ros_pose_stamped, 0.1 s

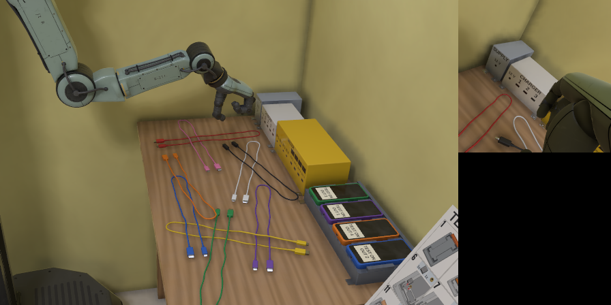R 664 21 119, 5 9 -99, 99 13 6, 33, tips 21 19 138, 22 90 131, 8 53 90, -14 48 80. Base. Camera 123 -1372 830, 31 81 -49, 94 -33 5
pose: {position: {x: 0.6637, y: 0.0207, z: 0.1187}, orientation: {x: -0.659, y: -0.750, z: -0.049, w: 0.011}}
gripper: {position: 0.0334}
thumb: {thumb_x: 0.0210, thumb_y: 0.0186, thumb_z: 0.1377}
index: {index_x: 0.0220, index_y: 0.0895, index_z: 0.1314}
middle: {middle_x: 0.0078, middle_y: 0.0526, middle_z: 0.0898}
ring: {ring_x: -0.0135, ring_y: 0.0481, ring_z: 0.0798}
base: {forward: 0.0000, left: 0.0000, turn_left: 0.000}

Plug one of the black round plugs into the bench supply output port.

pose: {position: {x: 0.6529, y: 0.0094, z: 0.0736}, orientation: {x: -0.649, y: -0.759, z: -0.058, w: 0.015}}
gripper: {position: 0.0233}
thumb: {thumb_x: 0.0220, thumb_y: 0.0256, thumb_z: 0.1287}
index: {index_x: 0.0230, index_y: 0.0795, index_z: 0.1304}
middle: {middle_x: 0.0078, middle_y: 0.0527, middle_z: 0.0892}
ring: {ring_x: -0.0135, ring_y: 0.0480, ring_z: 0.0797}
